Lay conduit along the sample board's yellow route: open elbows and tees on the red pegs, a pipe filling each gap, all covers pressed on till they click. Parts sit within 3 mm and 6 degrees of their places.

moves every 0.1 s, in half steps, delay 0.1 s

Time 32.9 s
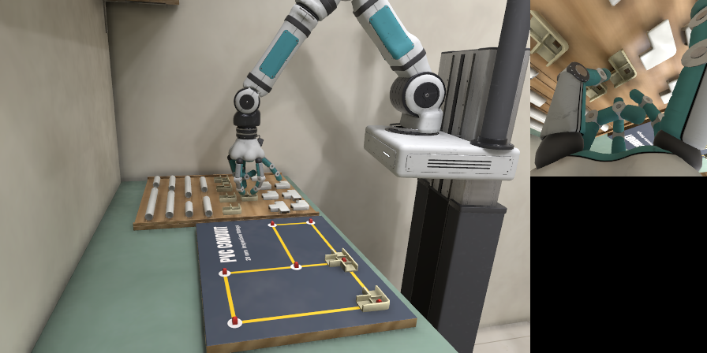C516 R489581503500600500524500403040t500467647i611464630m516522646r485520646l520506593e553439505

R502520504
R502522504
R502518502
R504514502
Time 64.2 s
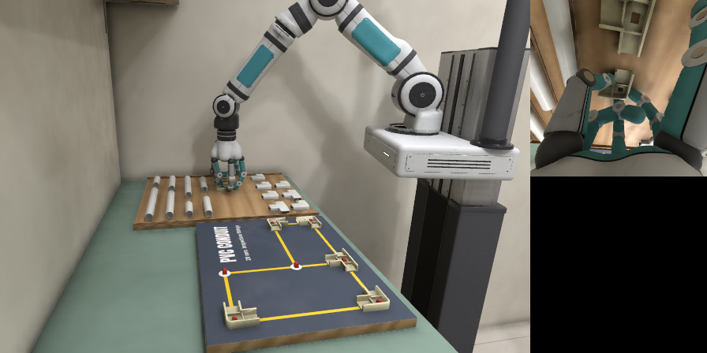C516 R472587526500600500584500445030t500477647i611464630m514519646r487519647l520506593e542450516

R502468498500502500500
R503448482500512500500
R507438460500528500500
R509452428500550500500
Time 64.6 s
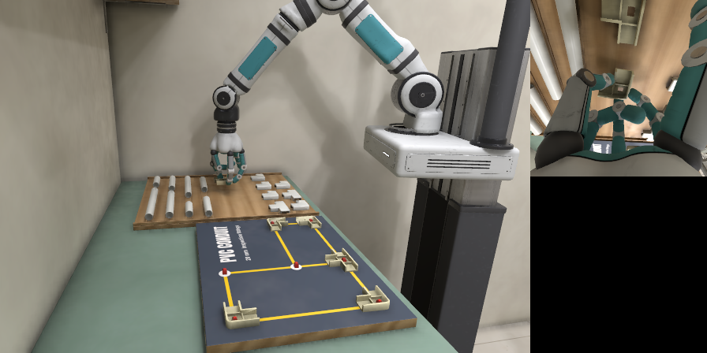C516 R473579523500600500580500439030t500477647i611464630m514519646r486519647l520506593e545447515

R509476404500568500500
R509492394500576500500
R509496394498578500500
R511498395498576500500
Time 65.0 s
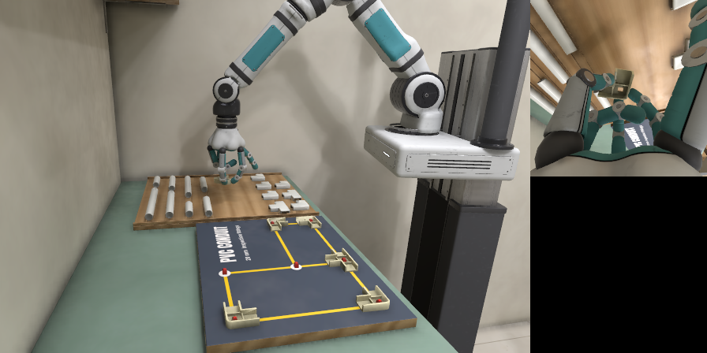C516 R475574499500600500532500405030t500477647i611464630m514519646r486519647l520506593e550442504

R511498395498576500500
R511498395498578500500
R511498397498578500500
R511498395498578500500
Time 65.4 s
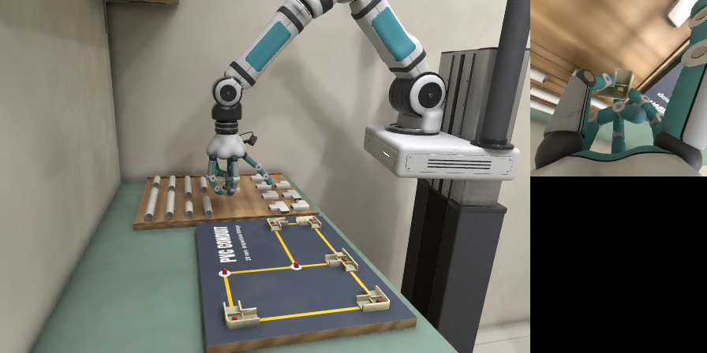C516 R477574478500600500481500402030t500477647i611464630m514519646r486519647l520506593e551442496

R510498390498580500500
R512498391498580500500
R512498391498580500500
R512496391498582500500
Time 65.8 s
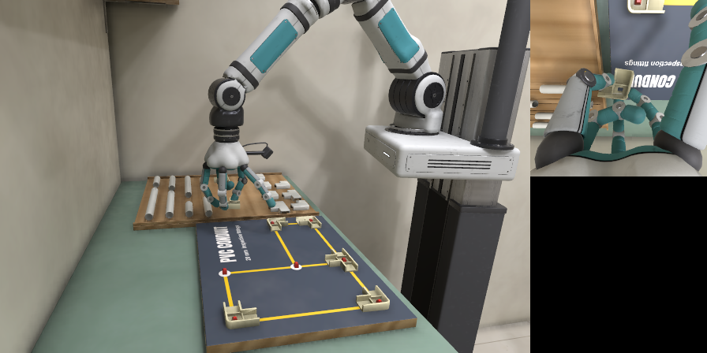C516 R479574454500600500428500430030t500477647i611464630m514519646r486519647l520506593e551445485

R512498391498582500500
R512498391500580500500
R512498391500580500500
R512498391498580502500
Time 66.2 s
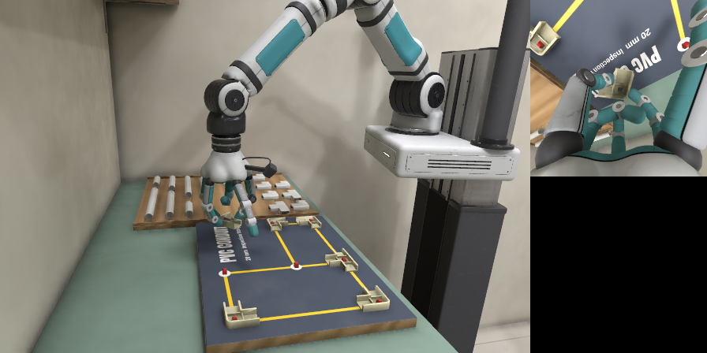C516 R481574428500600501401500485030t500477647i611464630m514519646r486519647l520506593e551450473

R512498391498580502500
R511502403498572500500
R507512422498560500500
R506524448498542502500
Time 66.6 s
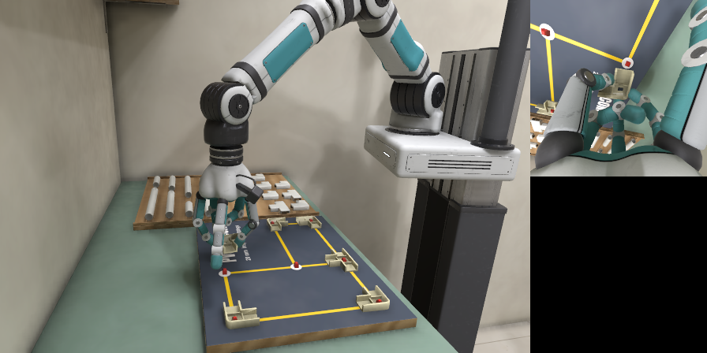C516 R484575405500600501409500541030t500477647i611464630m514519646r486519647l520506593e551458462

R504534472498522502500
R503526490498508500500
R502510500498502500500
R502498502
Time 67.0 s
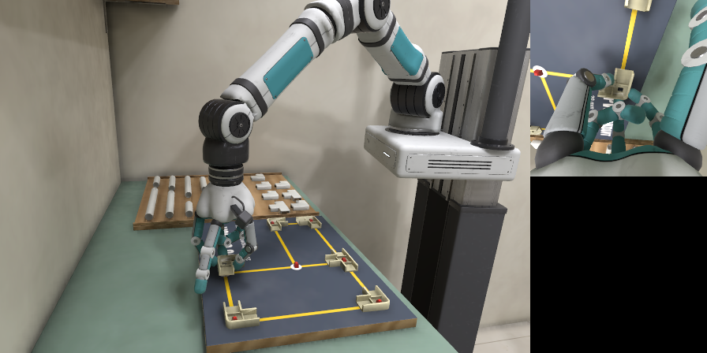C516 R484581399500600500416500555030t500477647i611464630m514519646r486519647l520506593e549464457

hold
hold
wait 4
R502504504498500498500
R502512504498500494500
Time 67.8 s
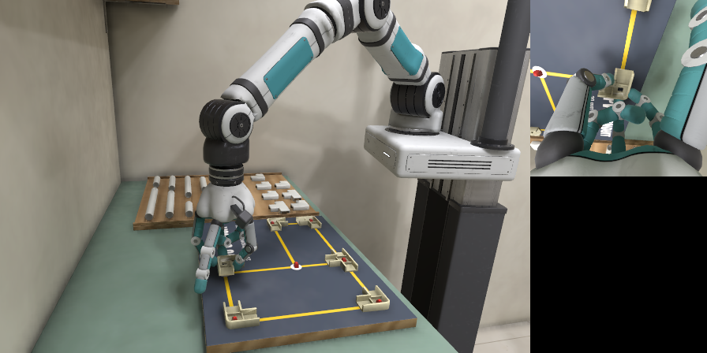C516 R484581400500600500416500555030t500477647i611464630m514519646r486519647l520506593e550464457

R502514504
R502512502
R502508502
R502506502
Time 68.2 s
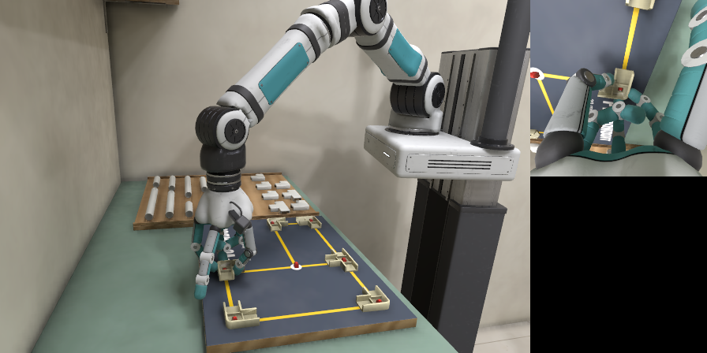C516 R484584400503600499416503555030t500477647i611464630m514519646r487518647l520506593e548466457

hold
hold
hold
Rt500487499m505506499r495506499
Rt500488497
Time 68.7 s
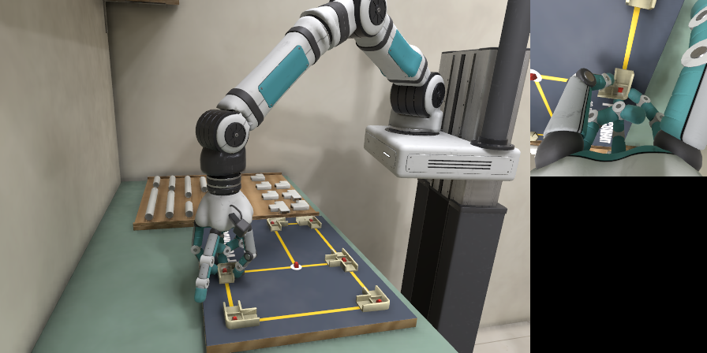C516 R484586400503600499416503555030t500477647i611464630m514519646r486518646l520506593e548467456

Rt500490496
Rt500495500m505508500r495508500
R502498502t500501502m507510501r494510501
Rt500503503m507510501r493510501
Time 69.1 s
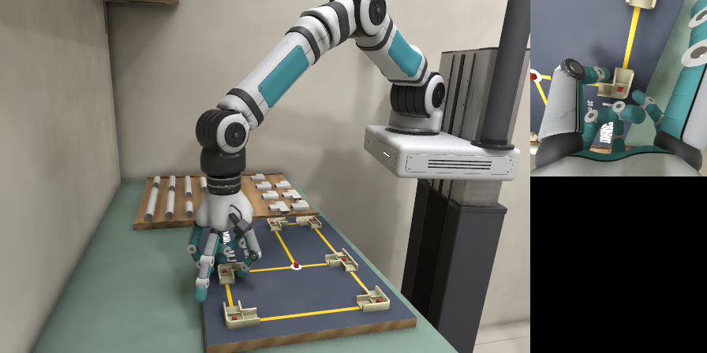C516 R484586400503600499416503555051t500465645i611464630m519526645r481526645l520506593e548467456

Rt500504501
hold
Rt500502500
Rt500501500
hold
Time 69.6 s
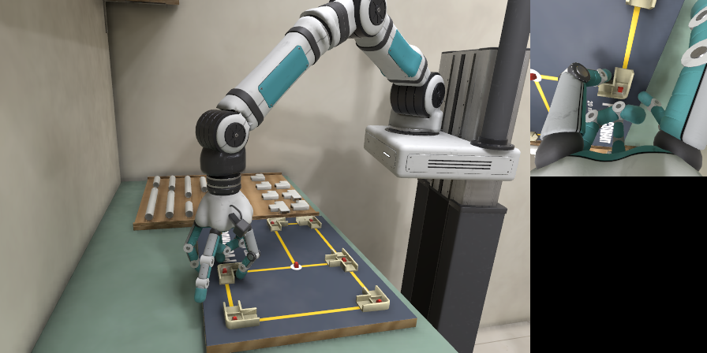C516 R484586400503600499416503555061t500469646i611464630m525534646r475534646l520506593e548467456

hold
R502484502
R502468506
R500452524500498500500
R499446546500494500500
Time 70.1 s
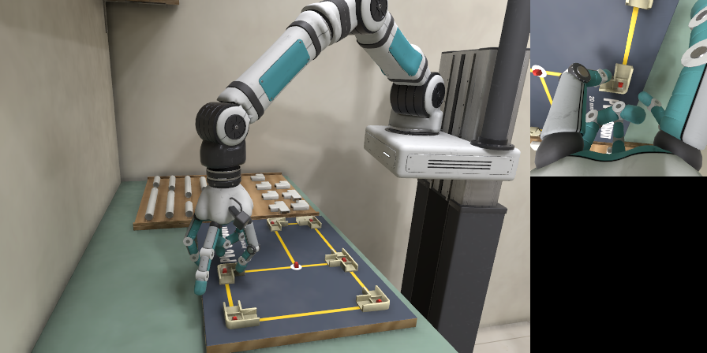C516 R484581401503600499416503554061t500469646i611464630m525534646r475534646l520506593e548465457

R496458580498488500500
R492478610500484500500
R492490622500482502500
R492496622500482502500
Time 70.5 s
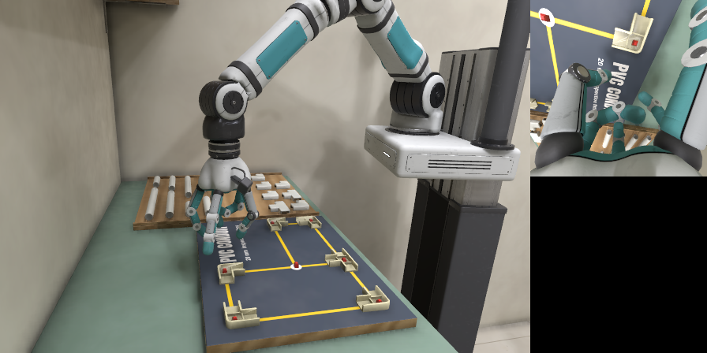C516 R482574420502600499411502546061t500469646i611464630m525534646r475534646l520506593e550455467

R494498622502482500500
R492498622502482500500
R492498622500482500500
R494498622500482500500
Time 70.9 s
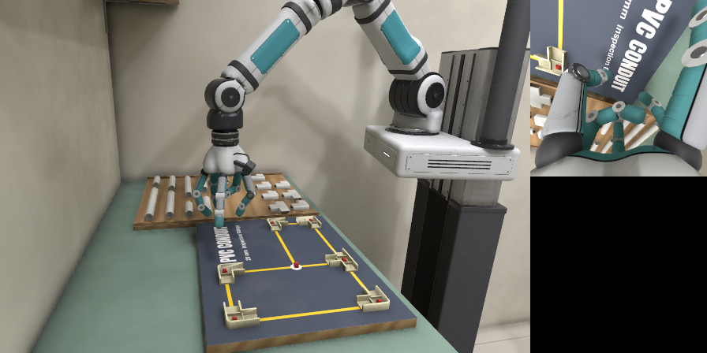C516 R480574447502600499406502533061t500469646i611464630m525534646r475534646l520506593e551447479

R492498622502482502500
R492498622502482502500
R492498622502482500500
R494498622502482500500
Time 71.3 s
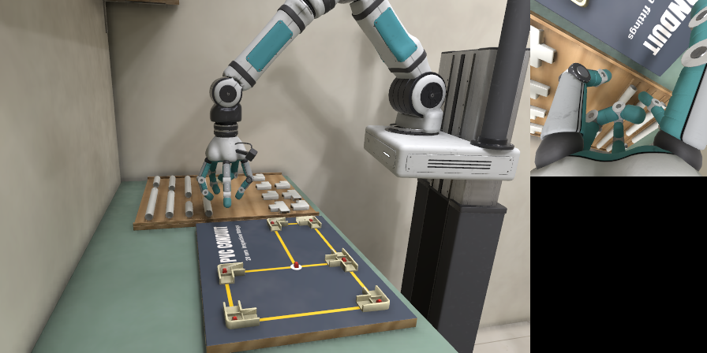C516 R477574474501600499402501519061t500469646i611464630m525534646r475534646l520506593e551443492

R492498622502482500500
R492498622500482502500
R492498622500482502500
R494498622502482500500
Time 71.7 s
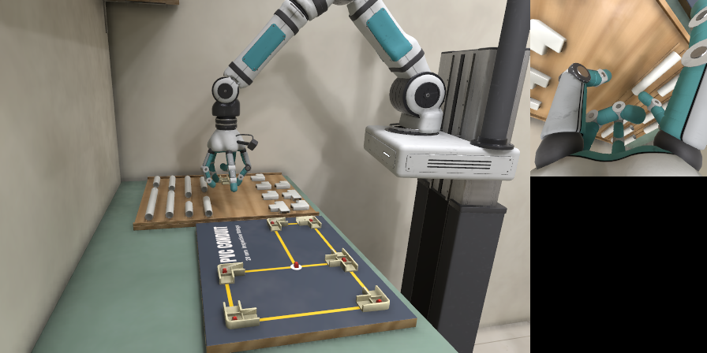C516 R475574501501600499400501505061t500469646i611464630m525534646r475534646l520506593e550442503

R494500622502482500500
R492498622502482502500
R492498622502482502500
R492500618502482500500
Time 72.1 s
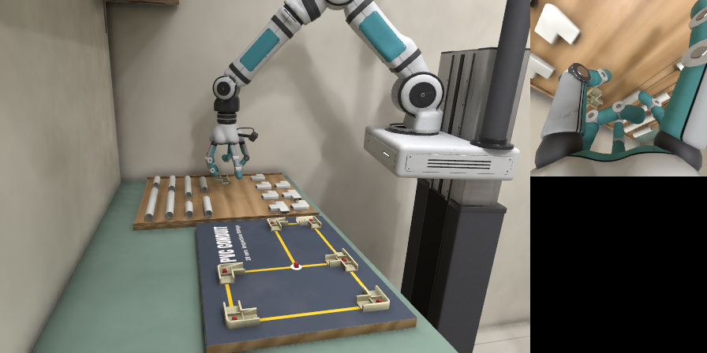C516 R473574528500600499400500491061t500469646i611464630m525534646r475534646l520506593e549444515

R493508600502484500500
R495516576502488500500
R499526546502494500500
R500532522502498502500
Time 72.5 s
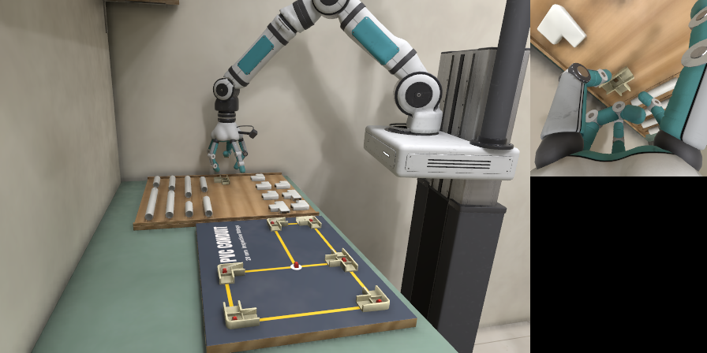C516 R471577548500600499402500480061t500469646i611464630m525534646r475534646l520506593e546448525

R501520508
R502506502500500500500
hold
hold
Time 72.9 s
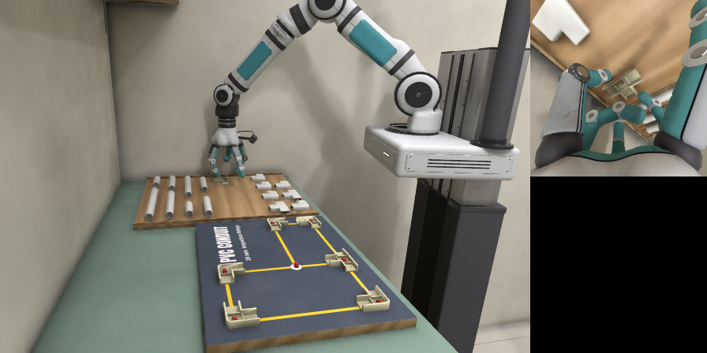C516 R471581549500600500402500479061t500469646i611464630m525534646r475534646l520506593e544451527

hold
hold
hold
R502498498
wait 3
Rt500512500
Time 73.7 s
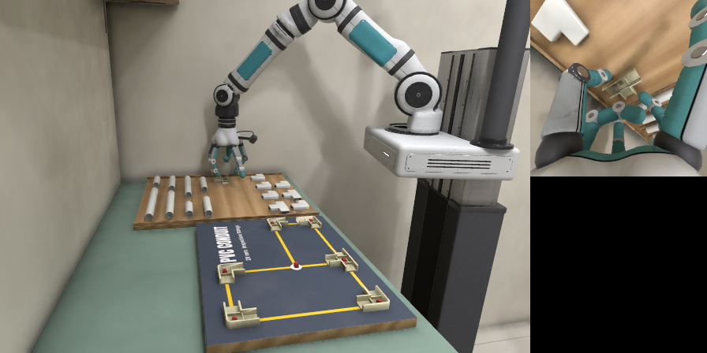C516 R471581549500600500402500479061t500469646i611464630m525534646r475534646l520506593e544451527

hold
Rt500510500
hold
hold
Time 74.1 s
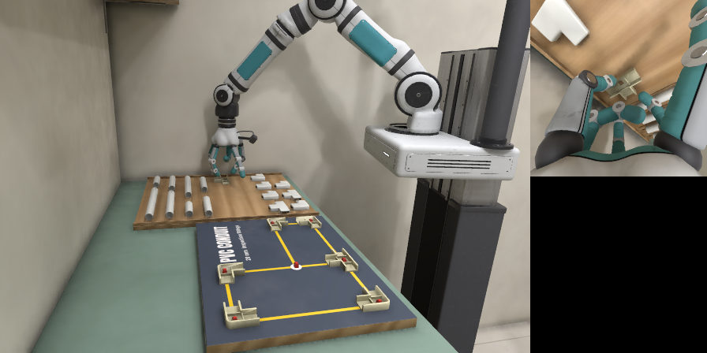C516 R471581549500600500402500479053t500482647i611464630m525534646r475534646l520506593e544451527

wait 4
R502510500
R502522500
R500524500
R500520500
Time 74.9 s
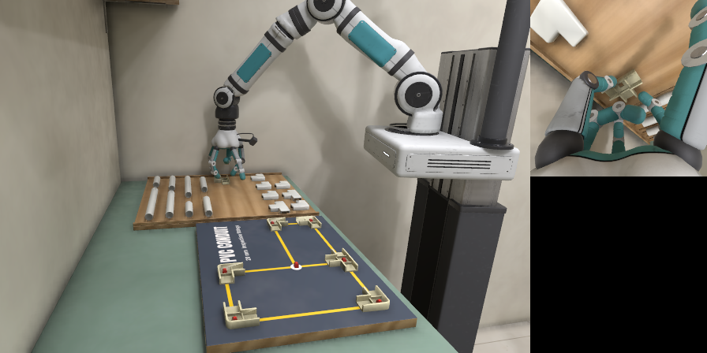C516 R471584549500600500402500479053t500482647i611464630m525534646r475534646l520506593e543452527

R502512500
R502506500
R502504500
hold
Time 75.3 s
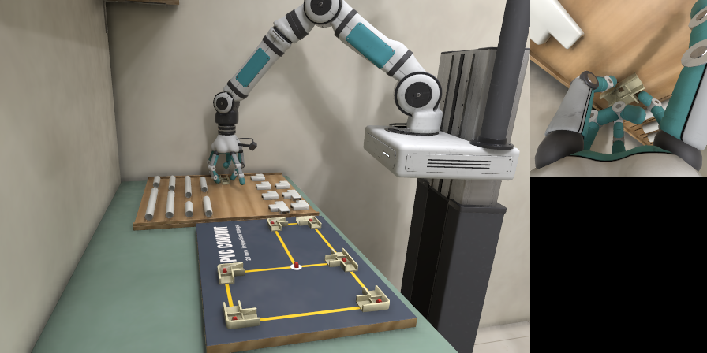C516 R470587549500600500402500479053t500482647i611464630m525534646r475534646l520506593e541454527

R502498500
hold
Rt500508500m495494500r505494500
hold
Rt500507500
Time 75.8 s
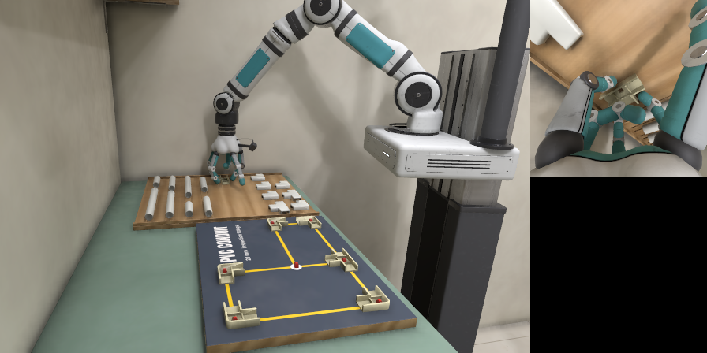C516 R470587549500600500402500479051t500483647i611464630m525534646r475534646l520506593e541454527

hold
Rt500503499m499498500r502497500
Rt500504498m498497500r502496500
Rt500505498m497495501r503494500
Rt500505497m497494500r503493499
Rt500506496r504493498
Rt500507496m497494498r504493497
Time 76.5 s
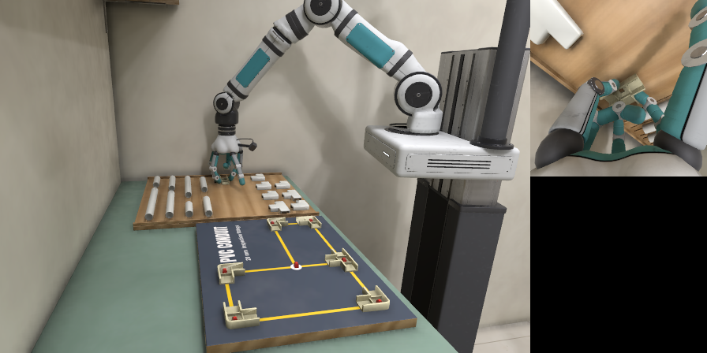C516 R470587549500600500402500479038t500489647i611464630m520528648r479528648l520506593e541454527

hold
hold
hold
R502486500
R504468498
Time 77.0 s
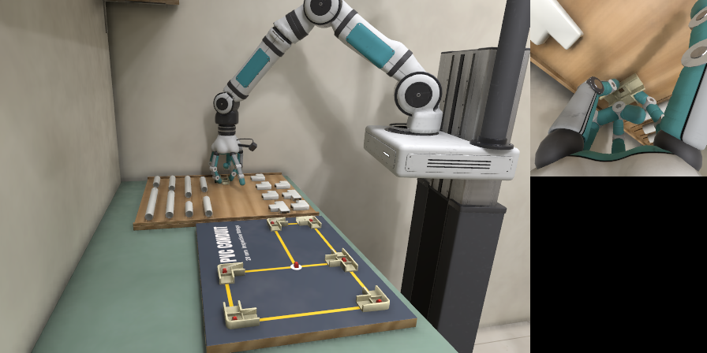C516 R470587549500600500402500480037t500489647i611464630m520527648r479527647l520506593e541454527

R509448481500506500500
R515438457500514500500
R525452424500524500500
R535474396500532500500
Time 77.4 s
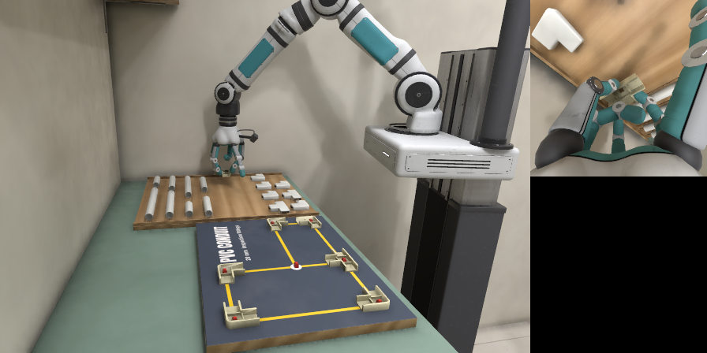C516 R472577544500600500401500485037t500489647i611464630m520527648r479527647l520506593e546448524

R538490384500536500500
R538496384500536500500
R540498385498536500500
R540498385498536500500
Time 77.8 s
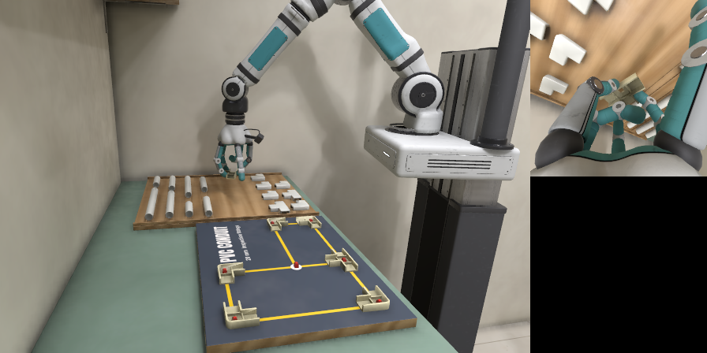C516 R480574520499600501401499511037t500489647i611464630m520527648r479527647l520506593e553440512

R540498385498536500500
R538498386498538500500
R538500386498538500500
R540500387498536500500
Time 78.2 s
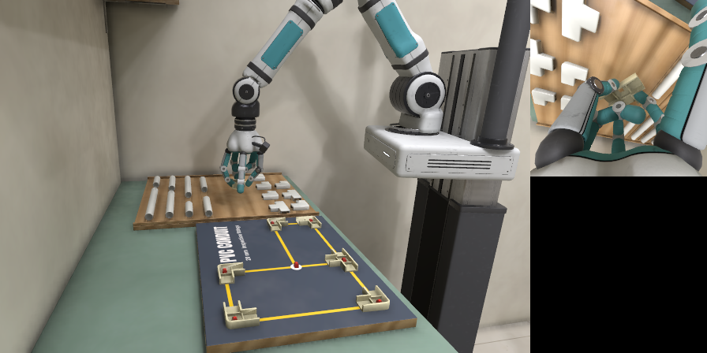C516 R489574494499600501408499538037t500489647i611464630m520527648r479527647l520506593e558437502

R538498386498536500500
R538498386498536500500
R540498387498536500500
R540498387498536500500
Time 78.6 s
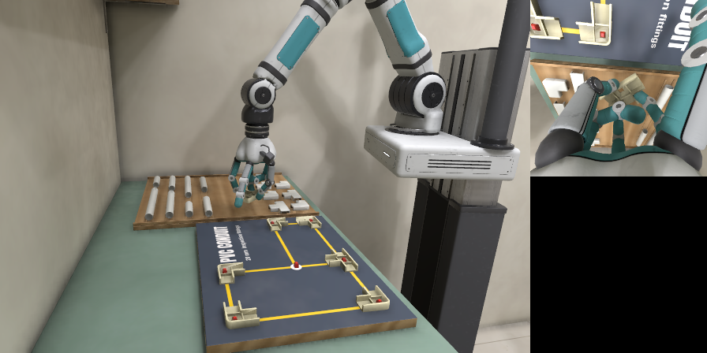C516 R498574465499600501424499565037t500489647i611464630m520527648r479527647l520506593e563436488

R538498386498536500500
R538498384498538500500
R538498384498538500500
R540498387498536500500
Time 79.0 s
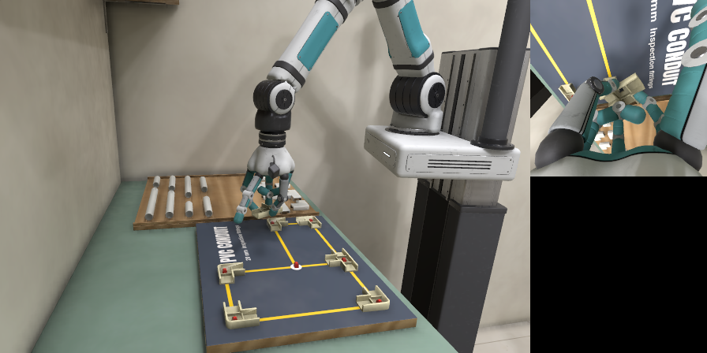C516 R506574442499600501442499582037t500489647i611464630m520527648r479527647l520506593e565437480

R538498386498536500500
R538500390498536500500
R533508406498530500500
R525518428498524500500
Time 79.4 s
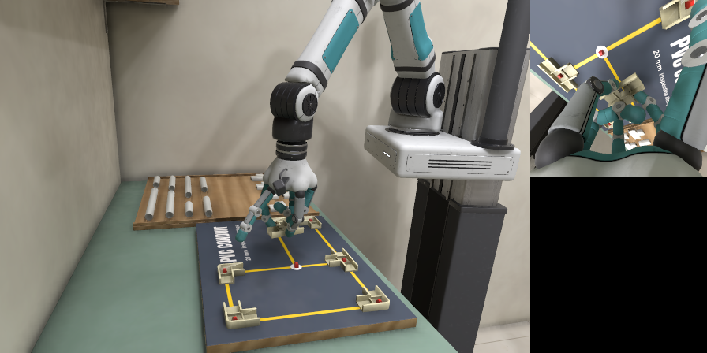C516 R514575417499600501467499594037t500489647i611464630m520527648r479527647l520506593e567441468

R517528457498514500500
R509532481498506500500
R504520494
R502506500
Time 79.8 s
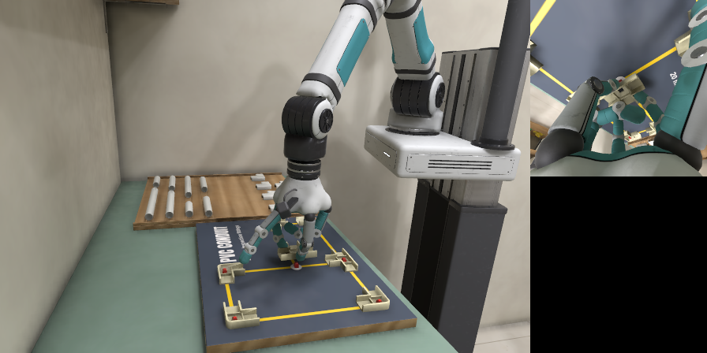C516 R518581406500600501479499598037t500489647i611464630m520527648r479527647l520506593e566446461

hold
R502496502498500500500
hold
R502498502
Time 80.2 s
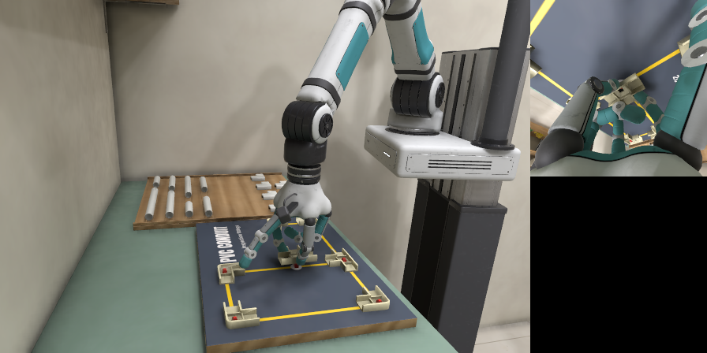C516 R518582405500600500479500598037t500489647i611464630m520527648r479527647l520506593e566447460

hold
hold
R502498504
hold
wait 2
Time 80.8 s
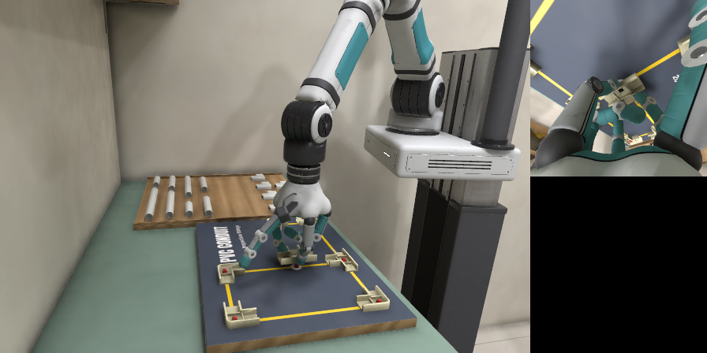C516 R518582406500600500479500598037t500489647i611464630m520527648r479527647l520506593e566447460

R504504504500500504500
R504510504
R504512502500502504500
R502512502
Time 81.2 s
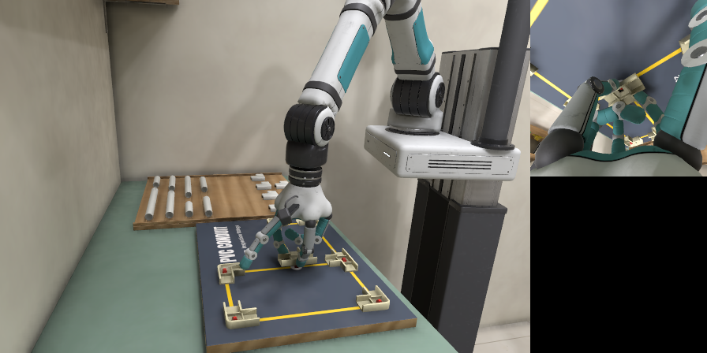C516 R518583406498600500479500598037t500489647i611464630m520527648r479527647l520506593e566447460

R502510502
R502508502
hold
hold
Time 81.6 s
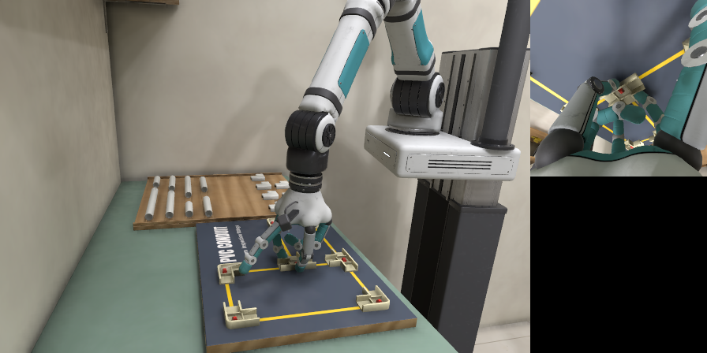C516 R518586406497600500480500598037t500489647i611464630m521527648r480527647l520506593e565448459

hold
Rt500489499m506508500r494509500
Rm506509500r494508499
Rt500489499
R502498502t500495500r496505500
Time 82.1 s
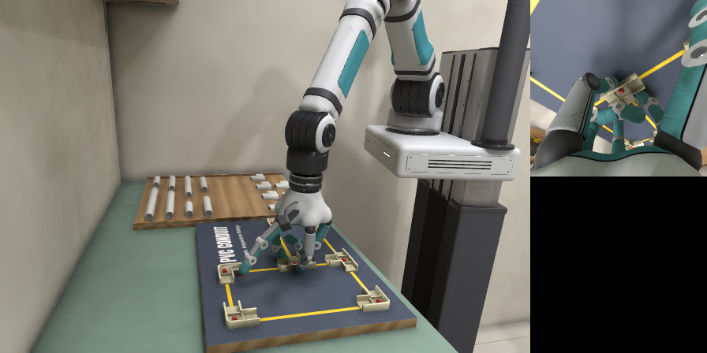C516 R518586406497600500480500598049t500482646i611464630m524532648r476532647l520506593e565448459

Rt500501500m500500499r499501500
Rt500504501m499499499
Rr501499500
Rt500503500
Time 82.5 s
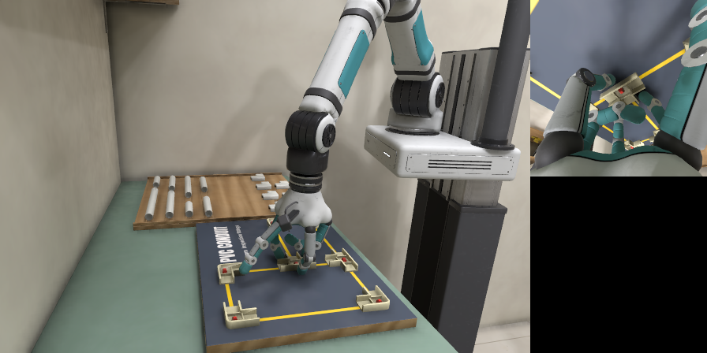C516 R518586406497600500480500598057t500479646i611464630m526535647r474536646l520506593e565448459

hold
hold
R502484502
R502468504500498500500
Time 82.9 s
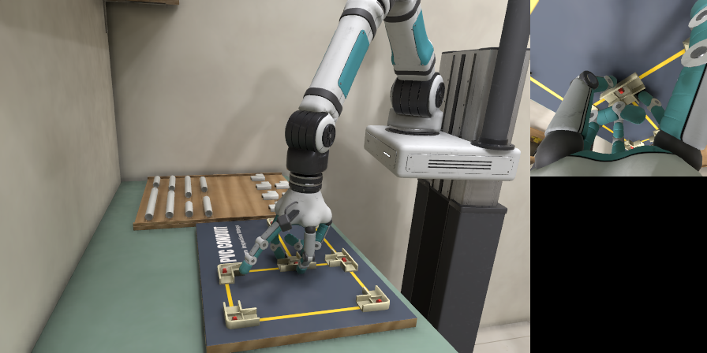C516 R518585406497600500480500598054t500482646i611464630m526535647r474535646l520506593e565448459

R491454519500490500500
R477448539500478500500
R457460567502462498500
R441478592502450498500
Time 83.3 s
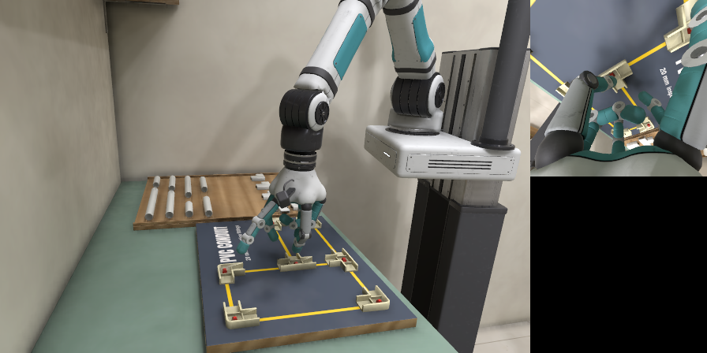C516 R514576412497600499468500595054t500482646i611464630m526535647r474535646l520506593e567443464

R435490600502444500500
R437496602502442500500
R437498600502442500500
R435498600502442500500
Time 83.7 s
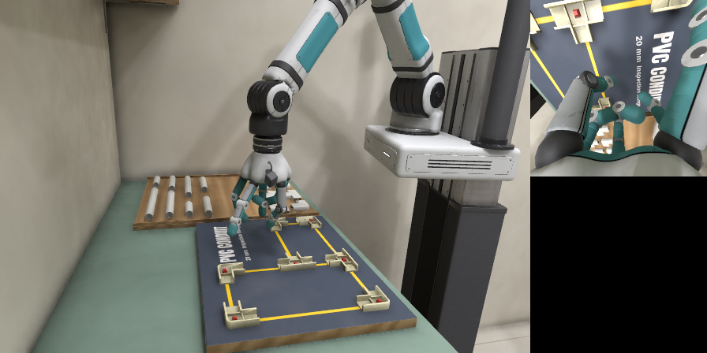C516 R500574433498600500431499573054t500482646i611464630m526535647r474535646l520506593e562441475

R435498600502442500500
R437498602502444500500
R437498602502444500500
R437498600502442500500
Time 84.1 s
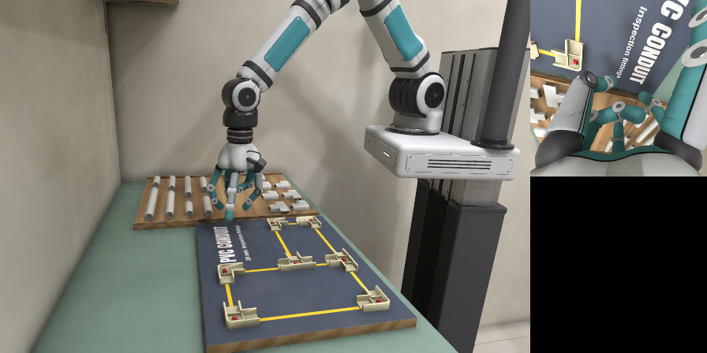C516 R485574456499600500407499537054t500482646i611464630m526535647r474535646l520506593e555442484

R437498600502442500500
R437498598500444500500
R448508583500452500500
R459516563502464500500
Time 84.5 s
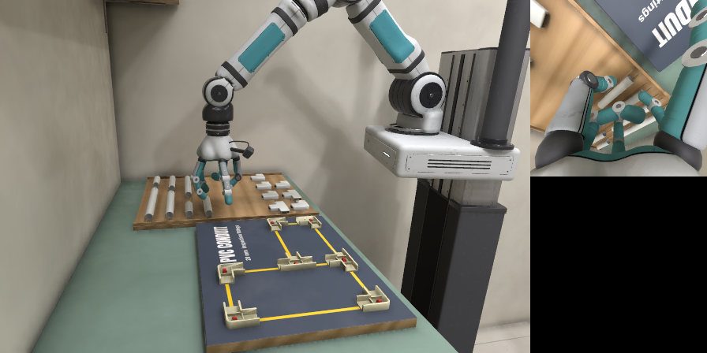C516 R470575477500600499400500495054t500482646i611464630m526535647r474535646l520506593e548445493

R475526540502478500500
R488530521500488502500
R497520508
hold
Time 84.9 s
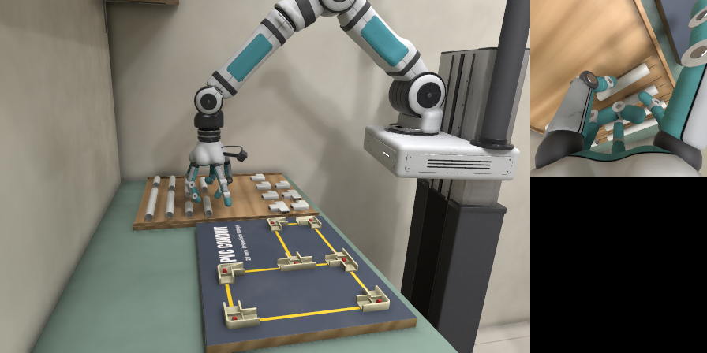C516 R465581484500600499402500479054t500482646i611464630m526535647r474535646l520506593e542451497

R504498502502500500500
hold
hold
R502508500
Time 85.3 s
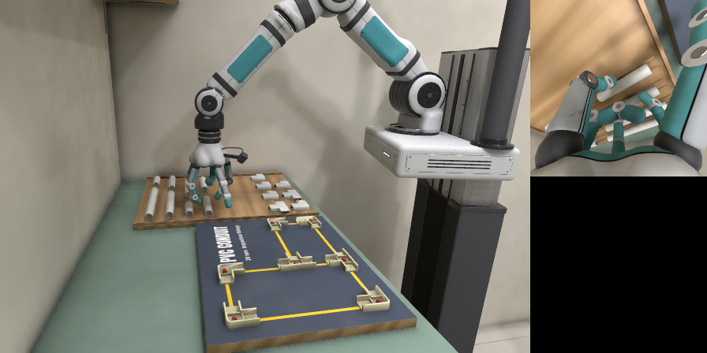C516 R465581484500600500402500479054t500482646i611464630m526535647r474535646l520506593e541451497

R502520500
R502524502
R502520502
R502512502
